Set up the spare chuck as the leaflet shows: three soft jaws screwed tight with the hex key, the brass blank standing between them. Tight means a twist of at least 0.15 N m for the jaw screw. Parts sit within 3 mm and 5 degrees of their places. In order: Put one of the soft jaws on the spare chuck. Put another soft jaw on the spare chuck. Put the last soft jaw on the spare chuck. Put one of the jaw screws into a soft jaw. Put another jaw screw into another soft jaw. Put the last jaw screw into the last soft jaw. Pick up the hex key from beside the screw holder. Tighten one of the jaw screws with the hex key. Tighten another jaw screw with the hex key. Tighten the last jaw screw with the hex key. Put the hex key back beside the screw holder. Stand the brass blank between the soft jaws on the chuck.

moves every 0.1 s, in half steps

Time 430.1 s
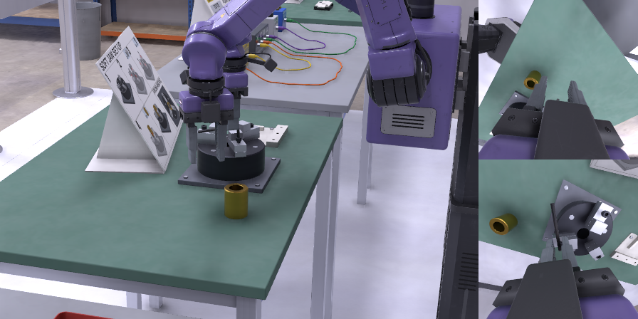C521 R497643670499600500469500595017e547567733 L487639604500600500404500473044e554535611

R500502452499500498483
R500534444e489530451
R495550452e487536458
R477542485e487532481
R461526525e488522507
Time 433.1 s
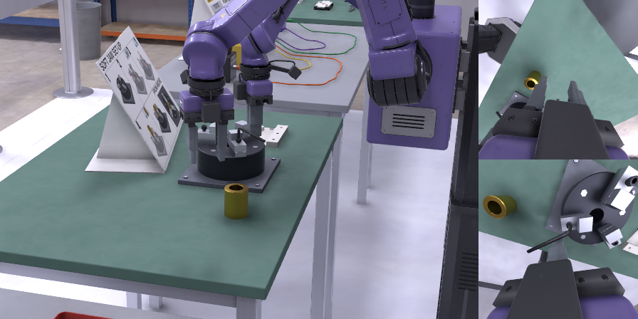C521 R509647665500600500469500595000e549564732 L487638604500600500404500473044e554535611

R387502481e472562456
R394502539e476544502
R419502584
R467502615
R518502620
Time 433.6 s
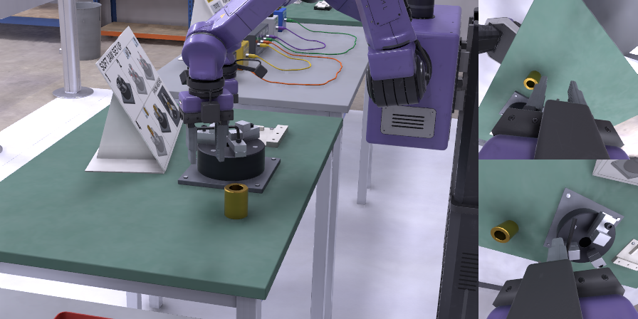C521 R491647670501600500469501595000e544572731 L487639604500600500404500473044e554535611

R569502593e535438598
R605502553e543434575
R617502496e537444529
R606502447e528458482
R568502405e510482437
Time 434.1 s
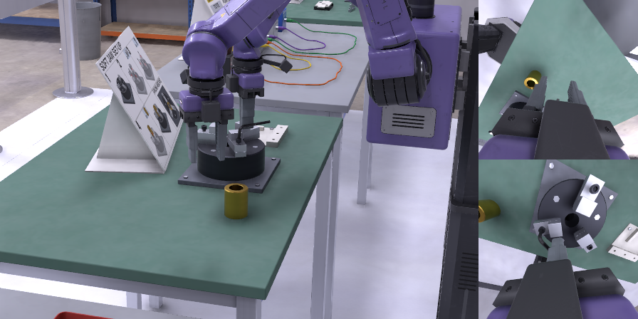C521 R508647679499600499469501595000e550561743 L487638605500600500404500473044e554535611

R519504385e495510410
R465504391e480538404
R420504418e473558414
R392502467e471562446
R385502518e473552483
